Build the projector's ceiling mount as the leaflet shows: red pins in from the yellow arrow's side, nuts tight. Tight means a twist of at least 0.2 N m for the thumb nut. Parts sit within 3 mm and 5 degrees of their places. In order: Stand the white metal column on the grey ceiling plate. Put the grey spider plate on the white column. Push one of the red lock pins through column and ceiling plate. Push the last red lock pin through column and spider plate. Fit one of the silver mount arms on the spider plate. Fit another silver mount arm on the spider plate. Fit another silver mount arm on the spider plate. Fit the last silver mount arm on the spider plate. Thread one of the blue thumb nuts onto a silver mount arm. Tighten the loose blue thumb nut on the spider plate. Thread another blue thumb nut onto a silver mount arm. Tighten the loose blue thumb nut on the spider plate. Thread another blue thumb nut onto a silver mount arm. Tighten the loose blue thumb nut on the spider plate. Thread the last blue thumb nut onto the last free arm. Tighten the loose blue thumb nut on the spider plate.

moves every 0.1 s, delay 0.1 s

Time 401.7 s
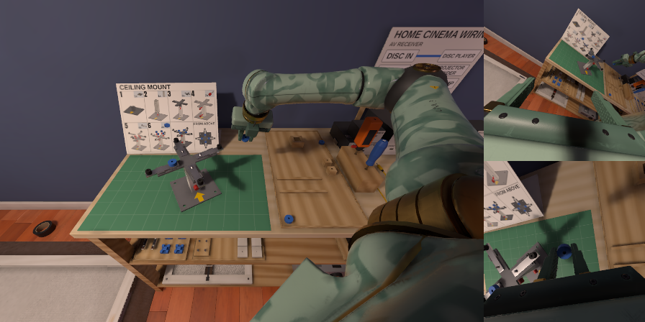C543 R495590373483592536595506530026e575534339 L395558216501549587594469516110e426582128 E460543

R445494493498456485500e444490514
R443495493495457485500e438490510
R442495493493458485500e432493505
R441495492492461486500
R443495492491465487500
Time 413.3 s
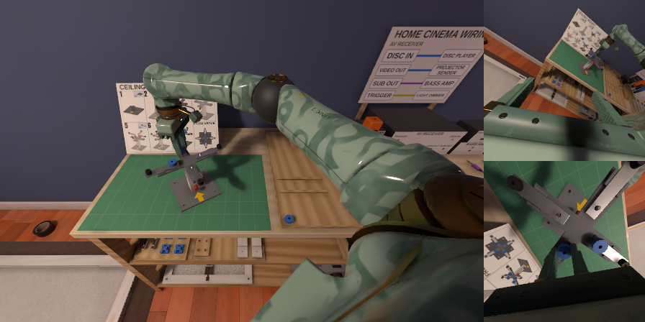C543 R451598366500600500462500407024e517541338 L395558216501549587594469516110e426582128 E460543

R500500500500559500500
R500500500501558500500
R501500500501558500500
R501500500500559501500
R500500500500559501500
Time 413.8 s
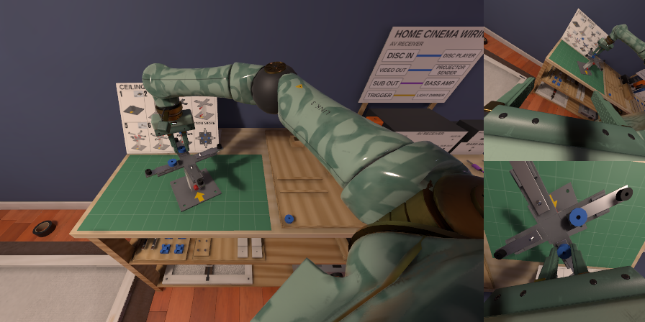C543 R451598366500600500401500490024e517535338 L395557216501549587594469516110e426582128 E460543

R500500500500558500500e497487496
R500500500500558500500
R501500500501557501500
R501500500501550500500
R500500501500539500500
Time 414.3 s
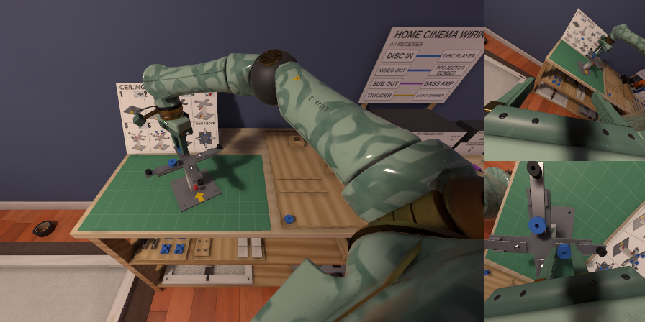C543 R451599366501600500439500579024e515530336 L395558216501549587594469516110e426582128 E460543

R500500500500522501500
R500500500
hold
R500500500500500500500
hold
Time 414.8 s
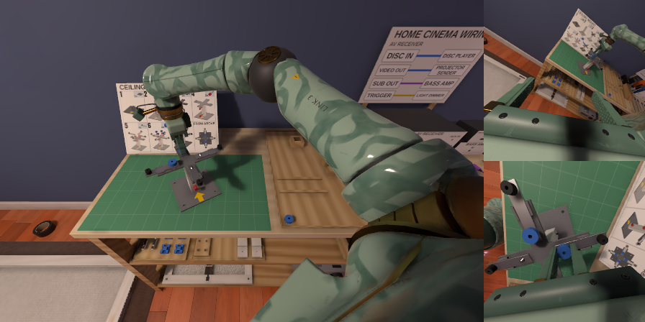C543 R451599367501600500456500590024e515529336 L395558216501549587594469516110e426582128 E460543

hold
R500500500500500500513
hold
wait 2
R500499500501498501500
R500499500500485500500
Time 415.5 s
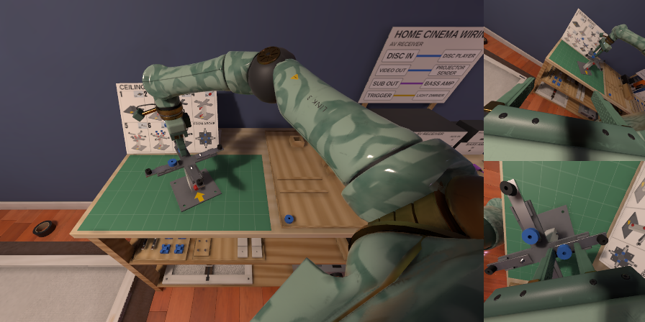C543 R451599367501600500456500590037e515529336 L395558216501549587594469516110e426582128 E460543

R500499500500470500500
R500500500500456500500
R501501499500447500500
R501500499500443499500e502508502
R500500500500442499500
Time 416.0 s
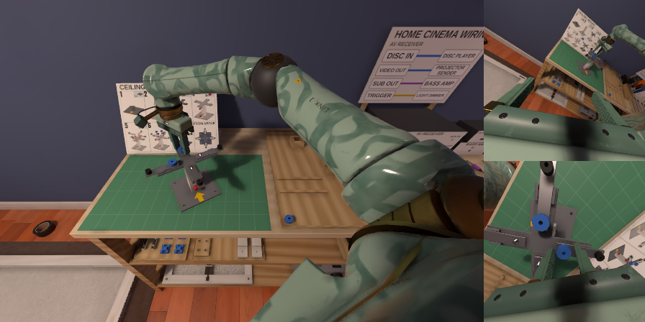C543 R451599366500600500408500540037e517533337 L395558216501549587594469516110e426582128 E460543

R500499500500442500500
R500500500500442500500
R501500500500442500500
R500500499500442499500e500507500
R500500499500442499500
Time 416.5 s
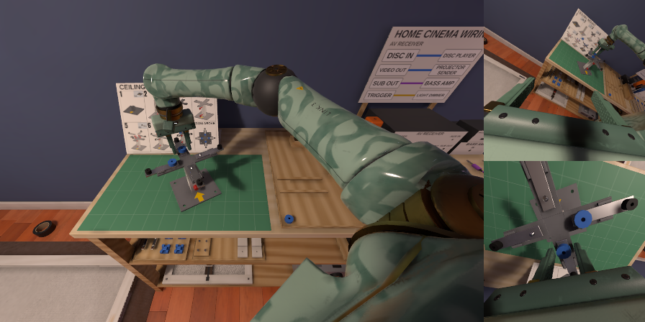C543 R451598367500600500428500431037e517538338 L395557216501549587594469516110e426582127 E460543

R500500499500442500500
R500500500500442500500
R500500500501442500500
R500499500501442500500
R500499500500442499500e499506499
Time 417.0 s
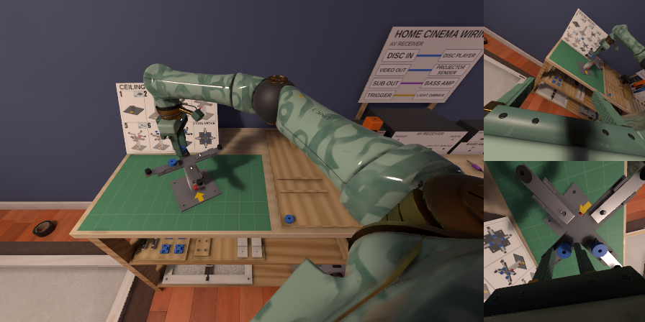C543 R451598366500600500526500404037e518544338 L395557216501549587594469516110e426582127 E460543

R501500500500442499500
R500500499500442500500
R500499500500442500500
R500500500500442500500
R500500500501442500500
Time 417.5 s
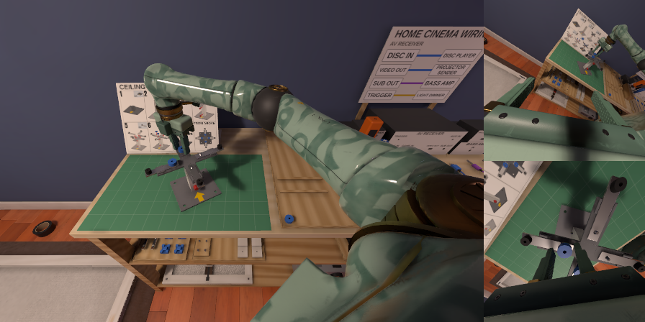C543 R451598367500600500594500466037e517548338 L395557216501549587594469516110e426582127 E460543

R500500499501442500500e500504500
R500499499500442500500
R501499499500443499500
R500500500500451500500
R500500500501461500463
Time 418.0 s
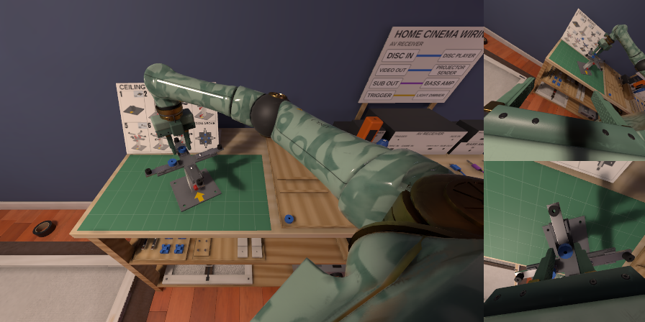C543 R451598366501600500576500565037e516551337 L395557216501549587594469516110e426582128 E460543

R501500500500478500500
R500500500500492500500
R500500500
R501499499500503500500
R501499500500516500500
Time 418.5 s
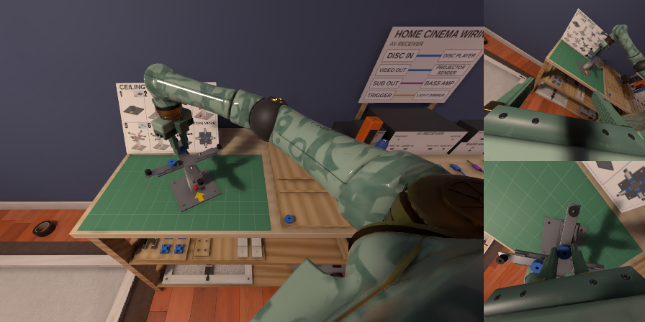C543 R451599366500600500557500582026e517552337 L395557216501549587594469516110e426582128 E460543

R500500500500530500500
R500500500500544500500
R500499499500553500500
R500500499500557501500
R500500499500558501500
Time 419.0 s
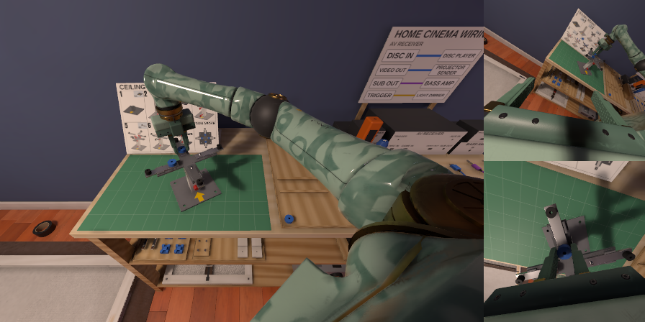C543 R451599367500600500596500527026e517549338 L395557216501549587594469516110e426582127 E460543

R500500499500558500500
R500500500500558500500e502489500
R500500500500558501500
R501500500500558501500
R500500500500558501500
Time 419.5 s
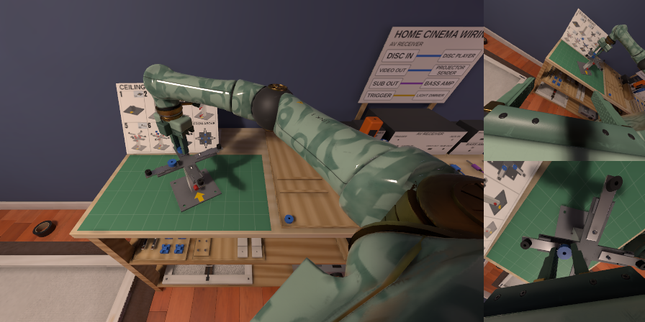C543 R451599367500600500570500429026e517545338 L395558216501549587594469516110e426582128 E460543

R500500500500558501500
R500500500500558501500
R500500500500558501500
R500500501500558500500e498488499
R500500501500559500500
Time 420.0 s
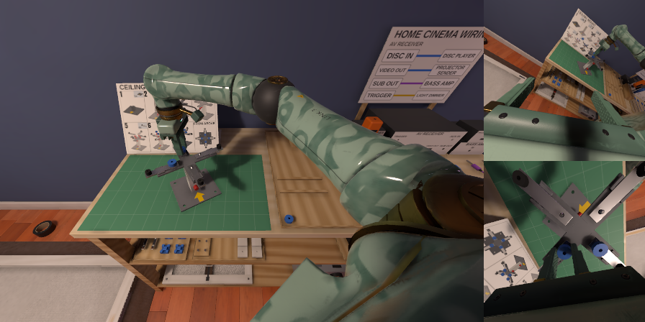C543 R451599366500600500471500404026e517540338 L395558216501549587594469516110e426582128 E460543

R500500500501559500500
R500500500501558501500
R500500500501558501500
R501500501500558501500
R500500500500558501500
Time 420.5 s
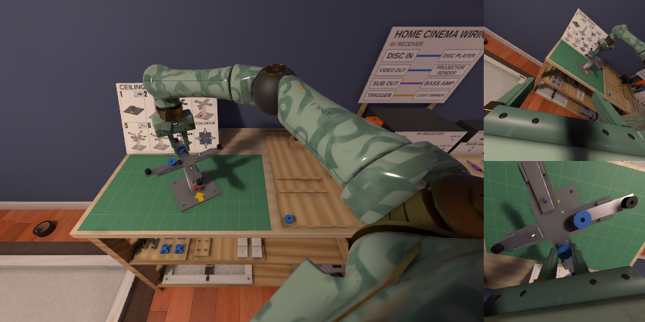C543 R451599366500600500400500490026e517536338 L395558216501549587594469516110e426582128 E460543

R500500500500558501500e497488498
R500500500500558500500
R501500500500557501500
R500500500501549501500
R500500500500538501500
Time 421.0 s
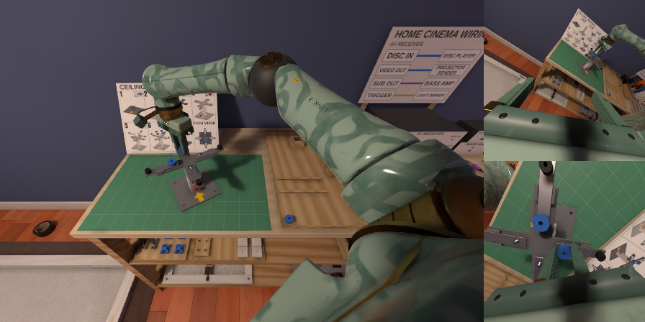C543 R451599366500600500434500575026e516530336 L395557216501549587594469516110e426582128 E461543

R500500500500522500500
hold
hold
hold
R500500500500500500511
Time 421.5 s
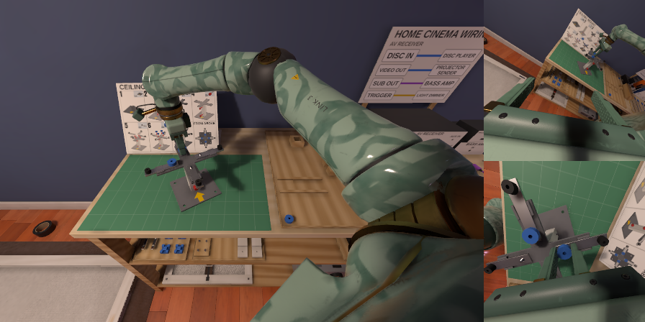C543 R451599366501600500456500590026e515530336 L395557216501549587594469516110e426582128 E460543

hold
hold
hold
R501499500501492501500
R501499500500478500500
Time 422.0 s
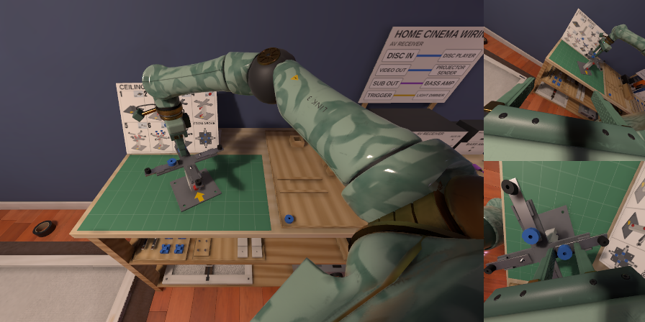C543 R451599366501600500455500589037e515530336 L395557216501549587594469516110e426582128 E460543

R501500500500463500500
R500500499500451500500e501505502
R500500499500444500500
R500499500500442499500
R501500500500442499500
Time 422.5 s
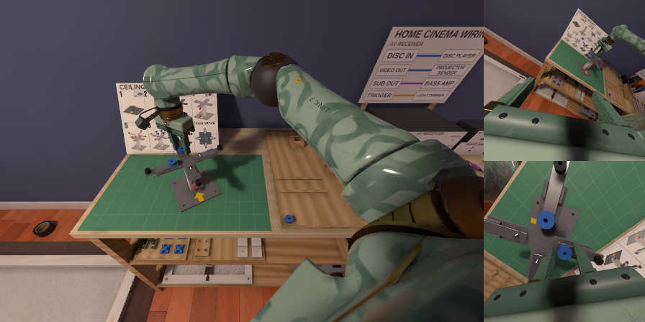C543 R451599366500600500402500519037e516534337 L395558216501549587594469516110e426582128 E460543

R500500500500442500500
R500500500500442500500
R500500500500442500500
R500500499500442499500
R500500499500442499500e499507500
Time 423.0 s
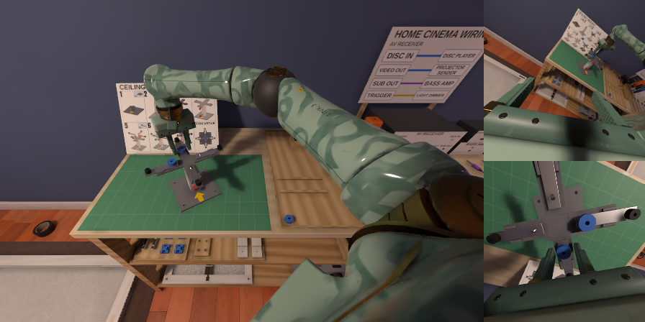C543 R451599367500600500436500423037e517540338 L395558216501549587594469516110e426582128 E460543

R500499500501442500500
R500500500500442500500
R500500500500442500500
R500500499500442500500
R501499500501442500500e499505501
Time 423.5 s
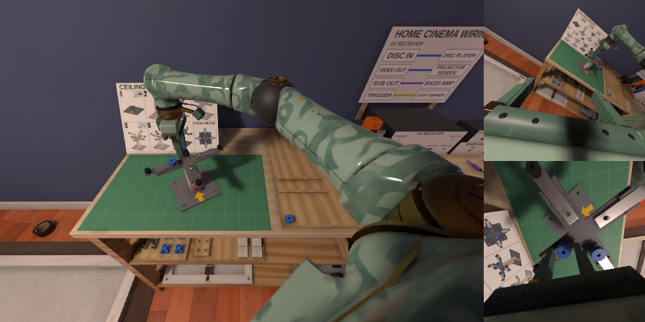C543 R451599366500600500536500407037e518544338 L395557216501549587594469516110e426582127 E460543

R501500500501442499500
R500499500501442499500
R500500499500442500500
R500500499500442500500
R500500499500442500500
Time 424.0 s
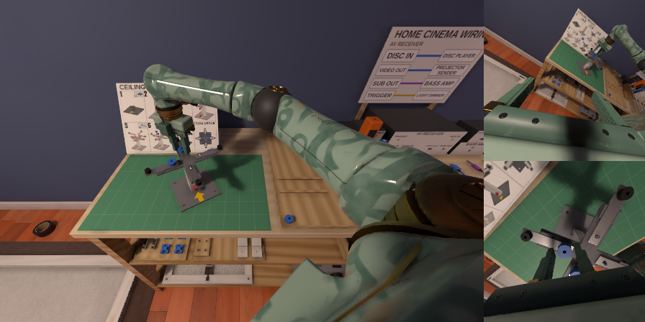C543 R451599367500600500597500477037e517549338 L395558216501549587594469516110e426582128 E460543

R500499500500442500500
R500500500500442499500
R500500500501447500500
R500500500500455500500e501503499
R501499500500470500463
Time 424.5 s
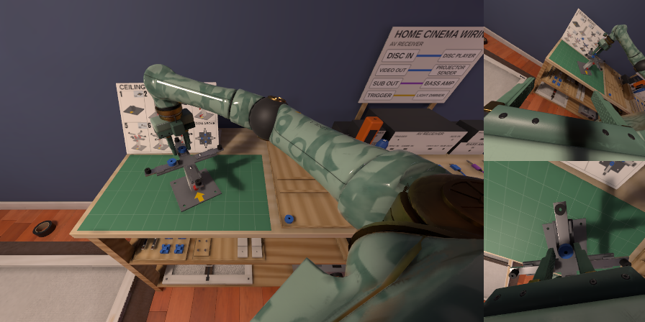C543 R451599366500600500571500570037e516552337 L395558216501549587594469516110e426582128 E460543

R500499500500486500500
hold
hold
R501500500501508500500
R501500500501522500500
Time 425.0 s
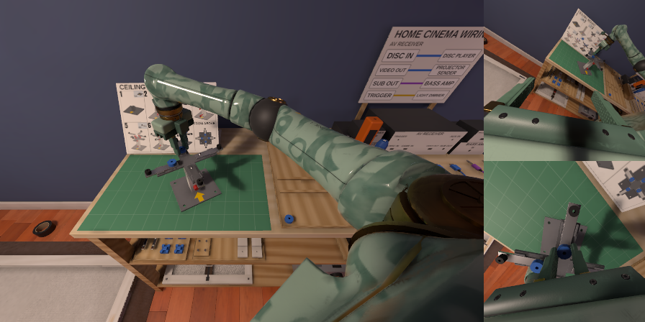C543 R451599367500600500557500582025e516552337 L395557216501549587594469516110e426582128 E460543

R500500500500538500500
R500500500500550500500
R500500499500555500500
R501500499500557500500
R500500500500558500500
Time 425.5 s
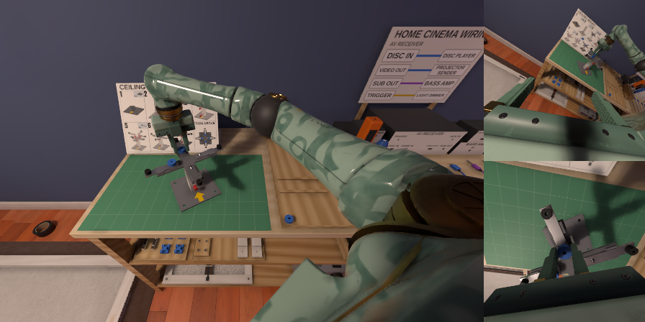C543 R451599367500600500599500517025e517549338 L395557216501549587594469516110e426582128 E460543

R500500500500558500500
R500500499500558500500e501489501
R500500499500559501500
R500500500500559501500
R500500500500558501500
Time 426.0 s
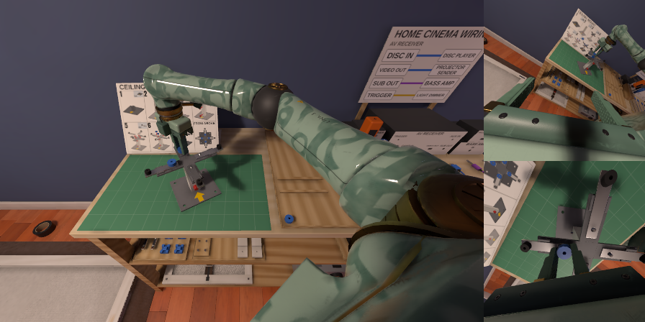C543 R451599366500600500562500421025e517544338 L395557216501549587594469516110e426582128 E460543

R500500500500558501500
R500500500500558501500
R500500500500558501500
R500500500500558501500e500489500
R500500500500558500500
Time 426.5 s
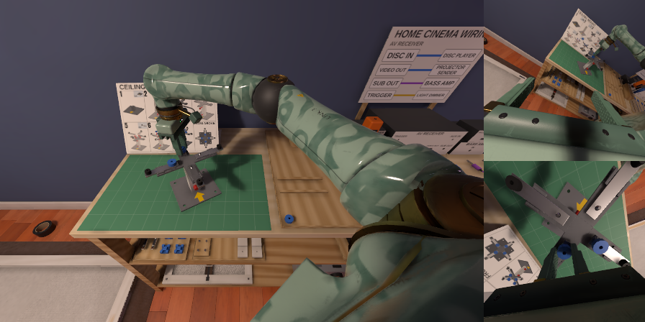C543 R451599366500600500461500408025e518540338 L395557216501549587594469516110e426582128 E460543

R500500500500558500500
R500500500500558500500
R501500500500558501500
R501500500501558501500
R501500501500558500500e498488497
